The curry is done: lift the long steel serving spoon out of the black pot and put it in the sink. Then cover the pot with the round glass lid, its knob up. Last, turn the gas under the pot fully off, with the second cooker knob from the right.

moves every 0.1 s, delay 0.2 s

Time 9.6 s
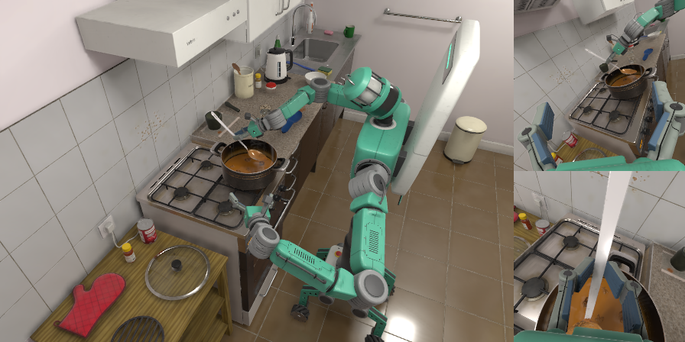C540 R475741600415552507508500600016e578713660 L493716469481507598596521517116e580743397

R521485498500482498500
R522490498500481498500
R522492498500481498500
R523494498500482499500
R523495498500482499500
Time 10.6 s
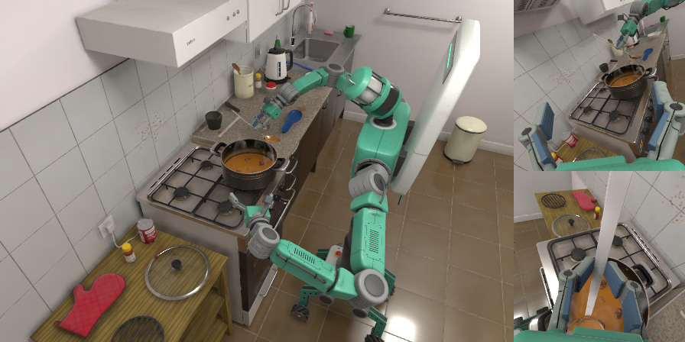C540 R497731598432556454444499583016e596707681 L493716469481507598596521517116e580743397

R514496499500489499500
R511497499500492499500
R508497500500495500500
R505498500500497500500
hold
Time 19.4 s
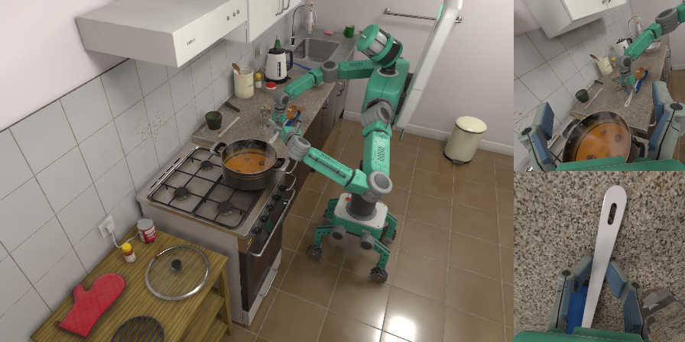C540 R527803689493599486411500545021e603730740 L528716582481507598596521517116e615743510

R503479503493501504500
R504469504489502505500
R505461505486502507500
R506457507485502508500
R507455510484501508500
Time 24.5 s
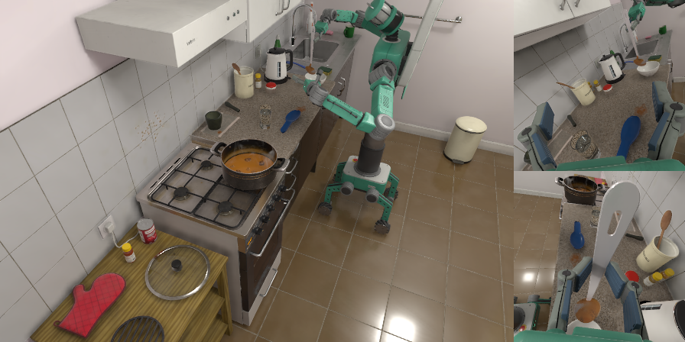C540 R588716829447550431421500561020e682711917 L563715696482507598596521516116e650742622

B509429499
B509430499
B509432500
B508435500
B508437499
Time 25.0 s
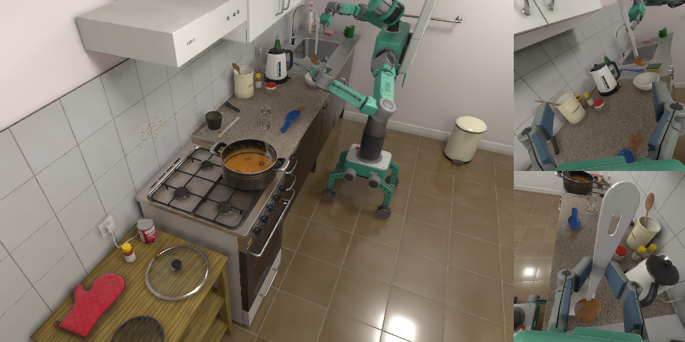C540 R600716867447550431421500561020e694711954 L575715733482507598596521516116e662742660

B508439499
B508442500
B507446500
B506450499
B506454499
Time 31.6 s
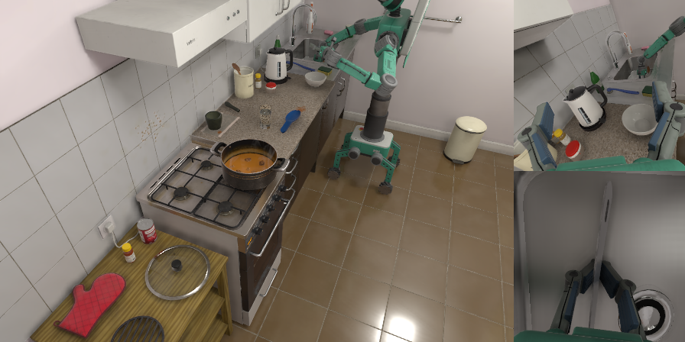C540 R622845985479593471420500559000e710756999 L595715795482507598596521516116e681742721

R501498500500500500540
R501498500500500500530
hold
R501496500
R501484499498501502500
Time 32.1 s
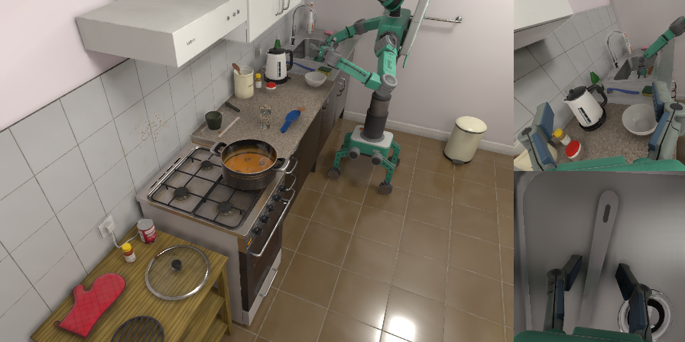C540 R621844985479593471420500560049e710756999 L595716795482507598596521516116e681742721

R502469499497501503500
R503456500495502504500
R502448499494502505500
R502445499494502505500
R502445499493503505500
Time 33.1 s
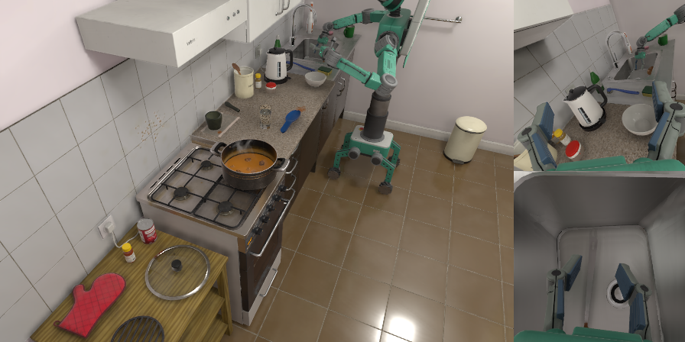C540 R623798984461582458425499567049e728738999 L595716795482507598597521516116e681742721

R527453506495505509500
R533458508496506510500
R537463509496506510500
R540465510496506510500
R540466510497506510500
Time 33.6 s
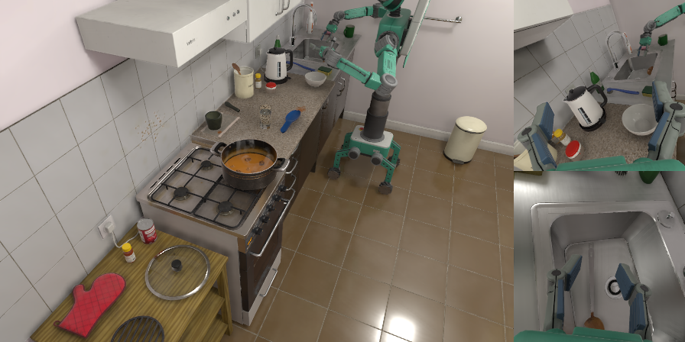C540 R638774988444570457434492574049e752730999 L595715795482507598596521516116e681742721

R539469510497505509500
R535472509497505508500
R527478507498504507500
R518484505498502505500
R509492503499501502500
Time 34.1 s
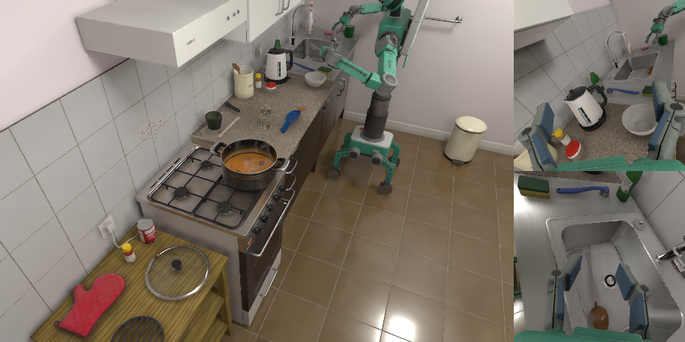C540 R657758993429558461444486581049e780724999 L595715795482507598596521516116e681742721

hold
hold
hold
R502499500
hold
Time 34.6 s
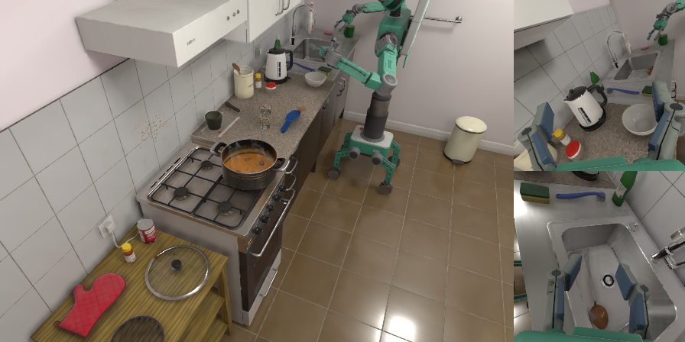C540 R659756993427556461445485582049e783723999 L595715795482507598597521516116e681742721

hold
R502500501
hold
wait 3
B499503500
B499507500
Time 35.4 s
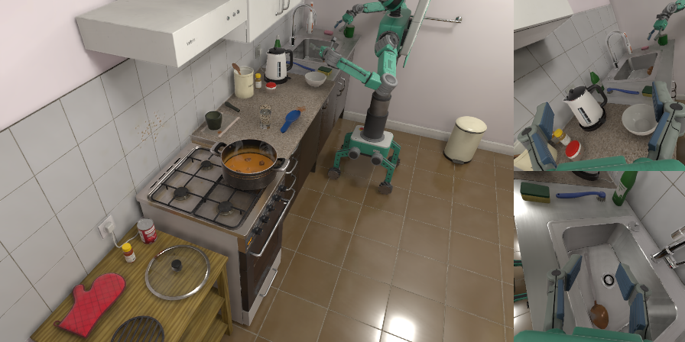C540 R660756994427556461445485582049e783723999 L595715795482507598596521516116e681742721

B498510499
B497513499
B496517499
B495521499
B495523498
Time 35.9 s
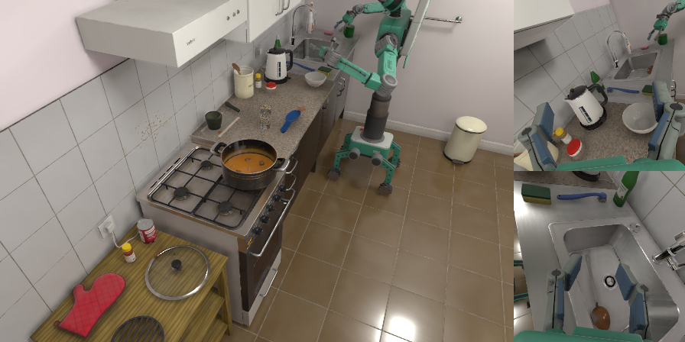C540 R659757990427556461445486582049e782723999 L594715791482507598596521516116e679742715

B494526498
B494529498
B493532498
B492535498
B491539498
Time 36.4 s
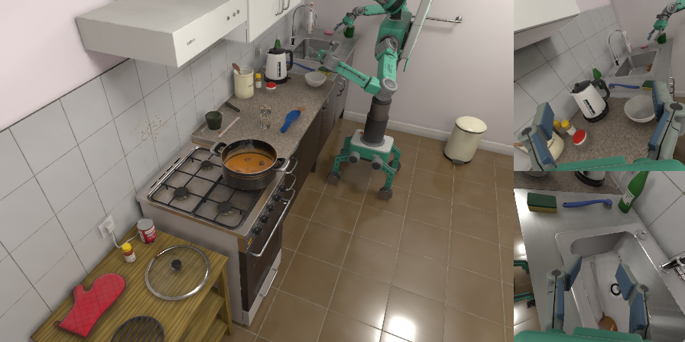C540 R657757976427556461445486582049e780723999 L590715777483507598597521515116e674742700

B491541497
B491544497
B490547497
R500498498 B489549497
B488552497
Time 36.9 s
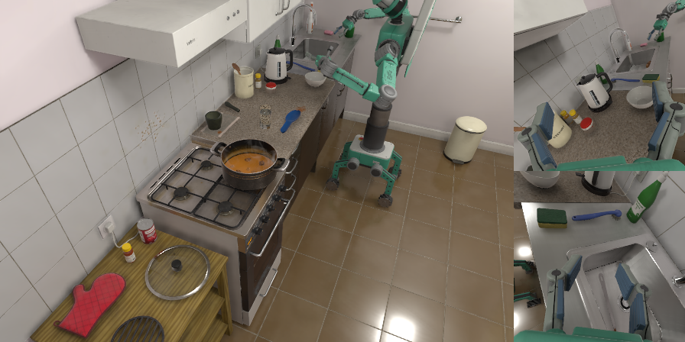C540 R652757954426556462446486583049e776723981 L584715756484507598597521514116e667742678

B488554497
B488557496
B488558496
B487560496
B486562496
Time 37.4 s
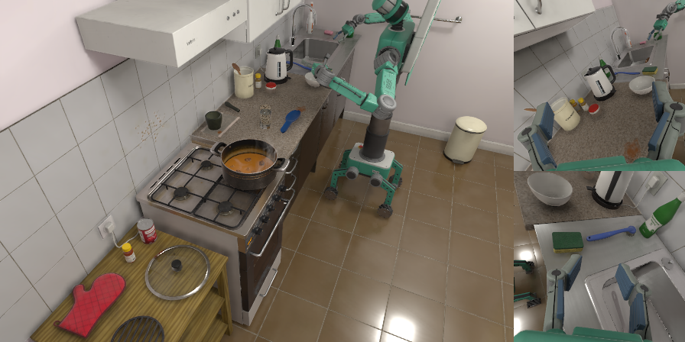C540 R646757925426556463447486584049e770723950 L575715729485507599597521513116e657742648

B486564496
B486566496
B485568496
B485568496
B485570496
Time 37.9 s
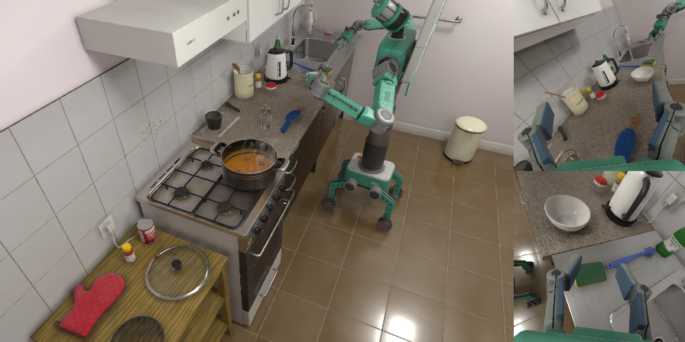C540 R639757892425556464449486585049e762723914 L564715696487507599597521511116e645742614

B484571495
B484572495
B484572496
B484573496
B484573495
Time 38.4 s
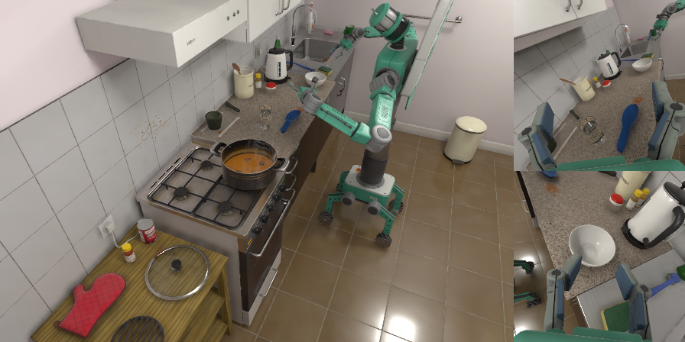C540 R630757854425556466450486585049e754723874 L552715660489507599597521510116e631742577

B484574495
B484574495
B484574495
B484574495
B484573496
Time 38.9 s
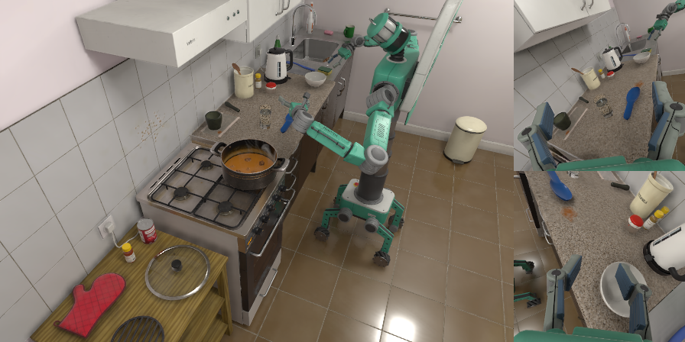C540 R619757816424556467452486586049e744723834 L538715623490507599597521508116e616742538

B484572496
B485572495
B485571495
B485570496
B484570496
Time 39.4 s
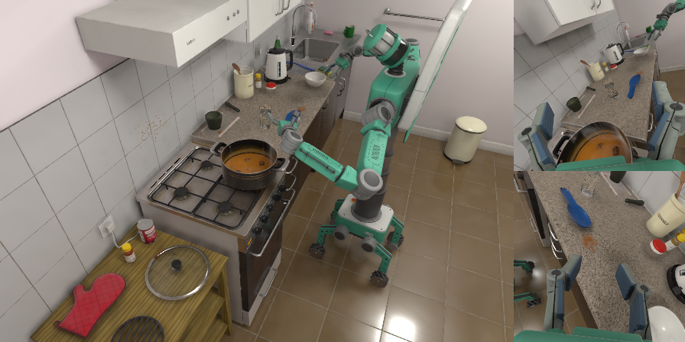C540 R609756778424556468453485587049e734723794 L524715586492507599598521506116e600742501

B485569496
B485567496
B486565496
B486563496
B487562496
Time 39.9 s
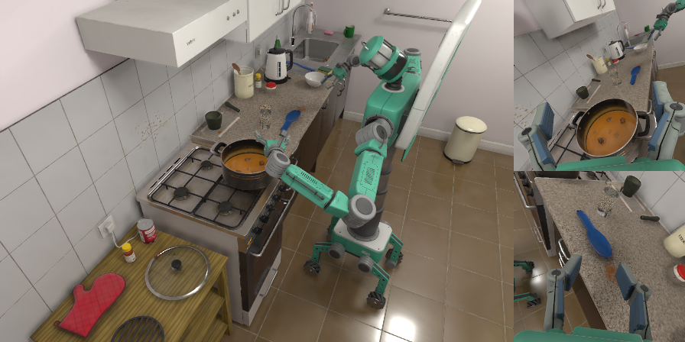C540 R597756742423556470454485588049e723723756 L510716552494507600598521505116e585742465

B487559496
B487557496
B488556496
B489554497
B489551497
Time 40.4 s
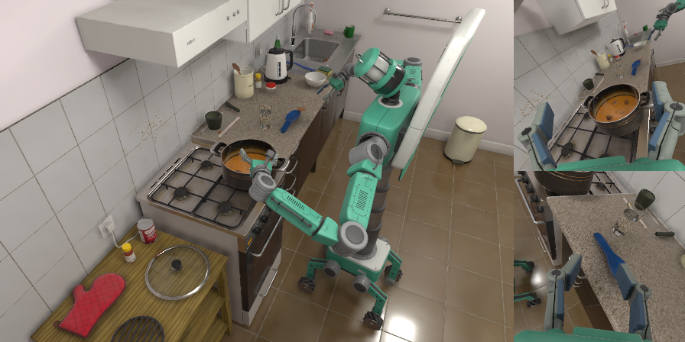C540 R588756711423556471456485589049e714723724 L497716522495507600598521503116e571742435

B489548497
B490546497
B491543497
B491540497
B491537498
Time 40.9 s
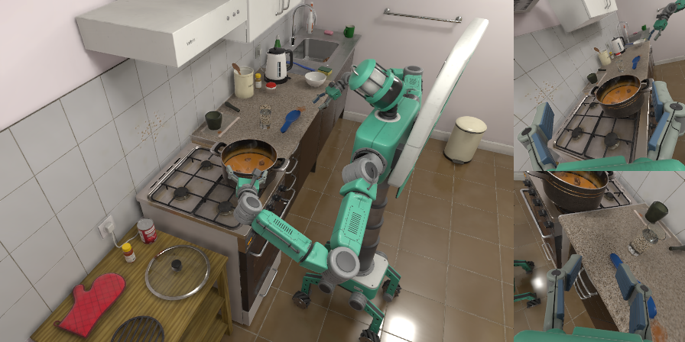C540 R579756686422556472457485589049e706723698 L487715498497507600598521502116e560742411

B492535498
B493532498
B494528498
B495525498
B495522499
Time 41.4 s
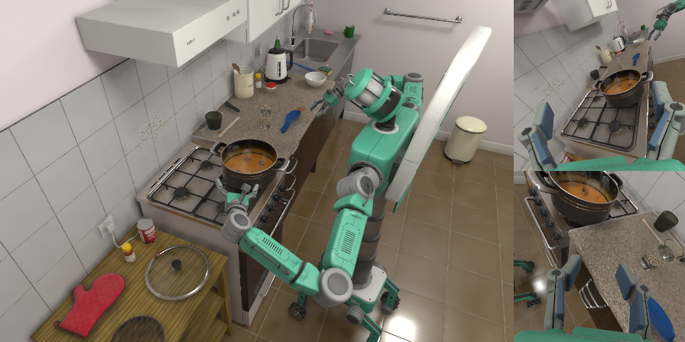C540 R573756668422556472458485589049e700723680 L479716481497507600598521501116e552742394

B496519499
B497515499
B497512499
B498508499
B499505500
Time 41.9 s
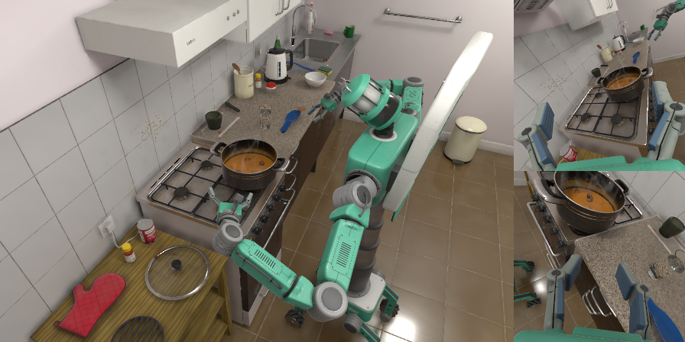C540 R570756658422556473458485590049e697723670 L475716472498507600598521501116e548742385

hold
hold
hold
hold
hold
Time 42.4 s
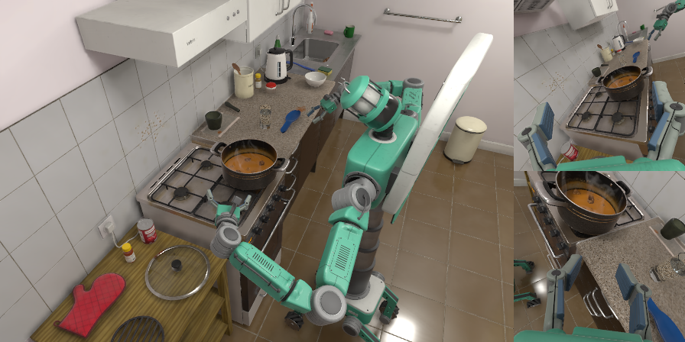C540 R569756657422556473458485590049e697723669 L474715470498507600598521501116e547742384

hold
L495511501499496498460
L488525504497491496500
L483536505496487495500
L481542506495485494500
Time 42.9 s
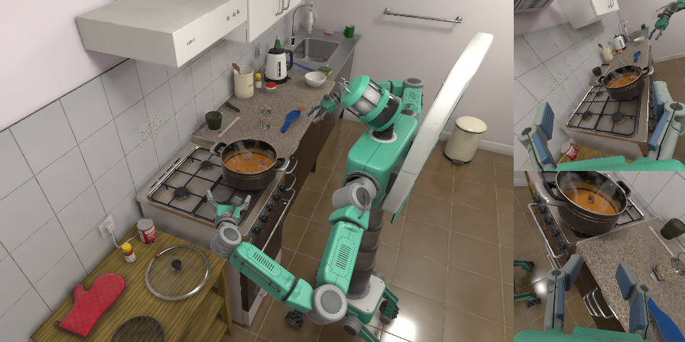C540 R569756657422556473458485590049e696723669 L472719471494508599598519505116e549742383

L480544506495484493500
L479544506495484493500e502496498
L479544506495484493500e498494499
L479544507495483493500e493489500
L479545506494483493500
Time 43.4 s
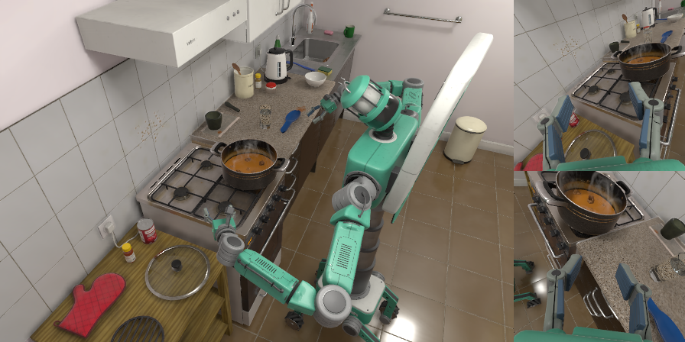C540 R569756657422556473458485590049e696723669 L460743474468519593595508531076e551741382

L479544506494484493500
L479544506495484493500
L480542505495485494500
L485531504496488496500
L491518503497492497500
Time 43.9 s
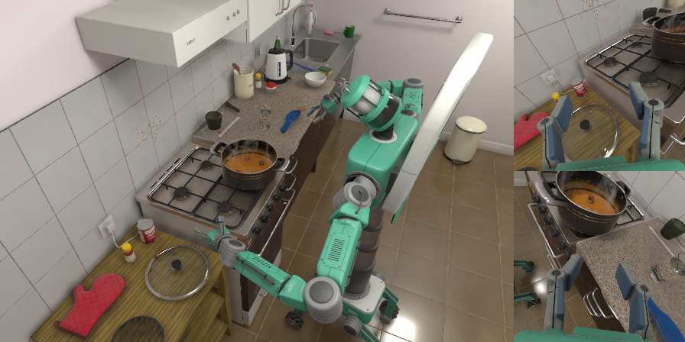C540 R569756657422556473458485590049e696723669 L448769477446533578582500557076e541730384

L494513501498495498500
L495513501499495498500
L494512502499495498500
L494513502498495498500
L493517502498494497500
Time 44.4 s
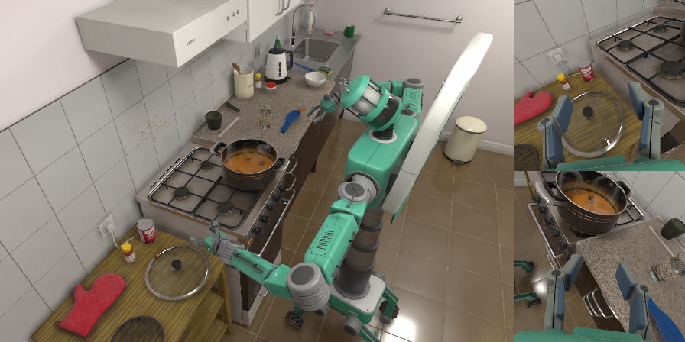C540 R569756657422556473458485590049e696723669 L443779478438539569574498568076e531722389

L489526502497491496500
L486532503496488495500
L483539504495487494500
L481543505495485493500
L481545505495484493500
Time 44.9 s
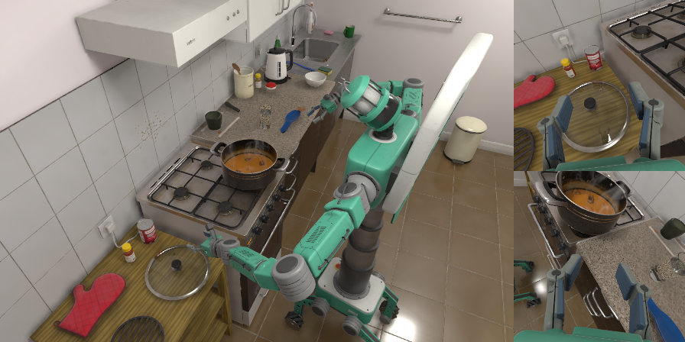C540 R569756657422556473458485590049e696723669 L436793480431547556562497579076e520725397

L481544505495484493500
L481542504495484494500
L482539505495485494500
L486531504496488495500e484519529
L490520503497492497500e490514521
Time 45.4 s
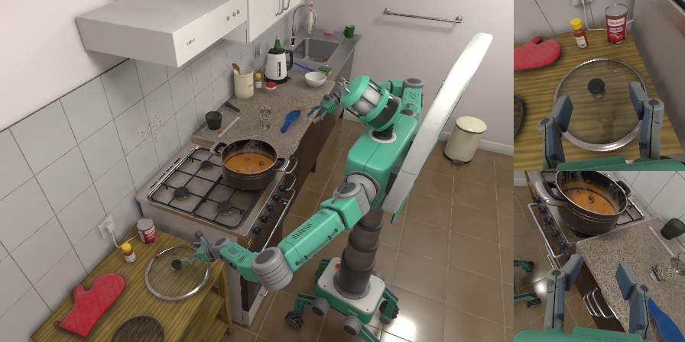C540 R569756657422556473458485590049e696723669 L425818483426560530536498593076e506737414

L496510500499495498500e494509513
L499501500
hold
hold
hold
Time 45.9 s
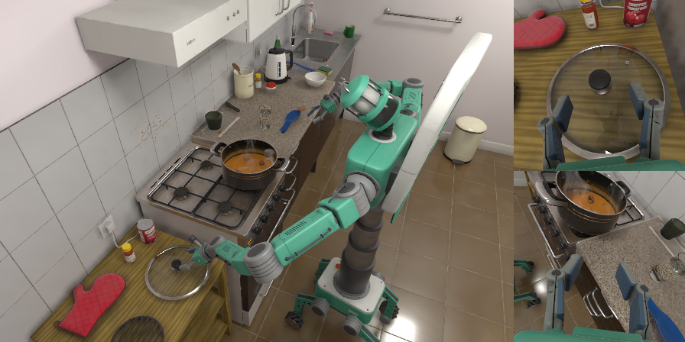C540 R569756657422556473458485590049e697723669 L421826484426564520526500597076e504741419

hold
hold
L502497500
hold
L501497499
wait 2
L494505502
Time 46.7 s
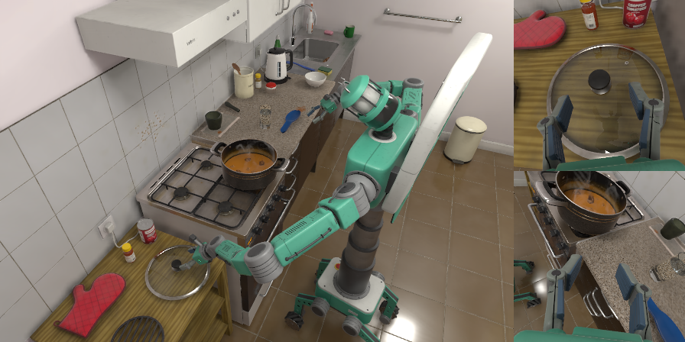C540 R569756657422556473458485590049e697723669 L421826484426564520526500597076e504741419

L487512503
L484516504
L483517504
L483517504
L483516504499500501500
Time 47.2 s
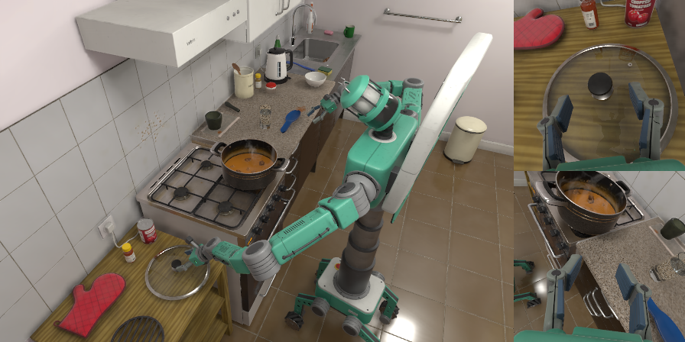C540 R569756657422556473458485590049e697723669 L415832485426565520526500597076e501746426

L486512503
L491508502
L496504501
L500500500
hold
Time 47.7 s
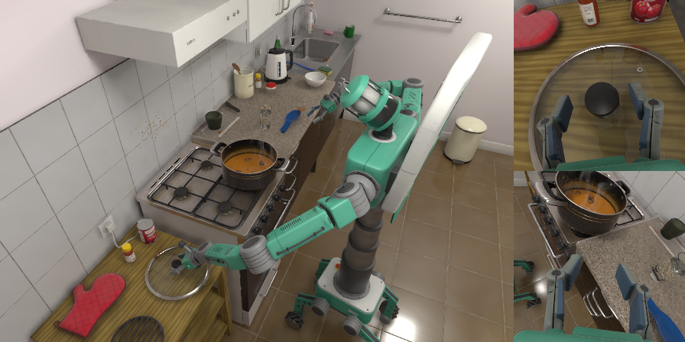C540 R569756657422556473458485590049e697723669 L407840487426564520526501596076e499751435

hold
R501499500500500500516 L501498500500500500460
L501498500500500500460
L501498500500500500460
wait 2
L501498499500500500460
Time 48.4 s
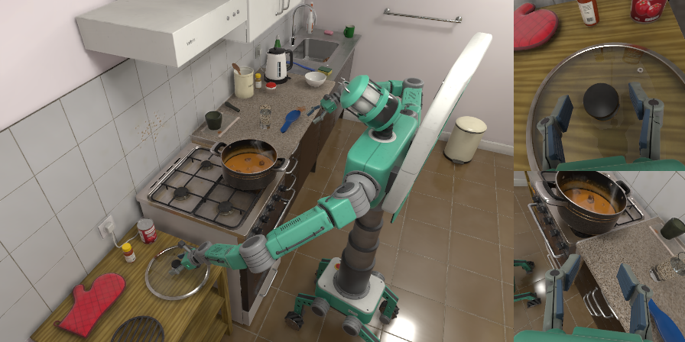C540 R569757657422556473458486590065e697723669 L407840487426564520526501597065e499751435

L501498499500500500460
L501498499500500500490
R501499498 L501497499500500500490
R499505494504500501500 L501490499500500500490
R496512488508500502500 L501481499
R494518482511501502500 L500465500501502501500
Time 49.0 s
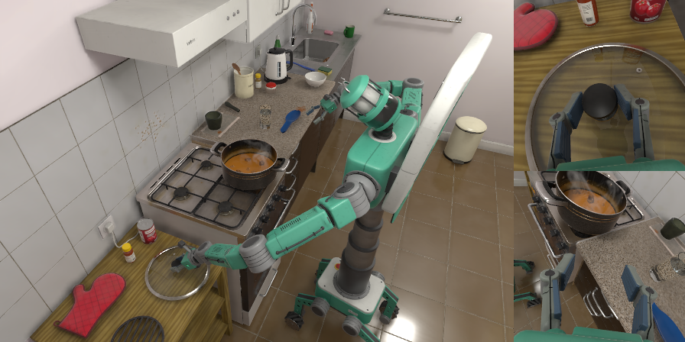C540 R569757656422557473458485590065e696723669 L407840487426565520526500596042e499751435

R493523480514501503500 L501452500501503501500
R493525478515500503500 L502444500500503501500
R493524478515500503500 L502442501500504501500
R492524479515501503500 L501440501501504500500
R492524479515501504500 L501440501501504500500
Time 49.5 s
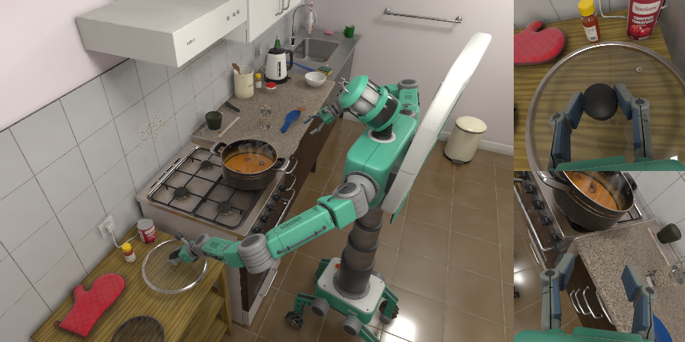C540 R564769646419558487460462583065e690727672 L407820487427565523530501595042e499736425

R492524479515501504500 L502441503500504501500
R492524480516501503500e473532501 L504441506501504501500
R491523480516501503500 L509443513501504501500e505487491
R492523479515501504500 L514446520501505501500
R492524479515500504500 L519452529501506501500
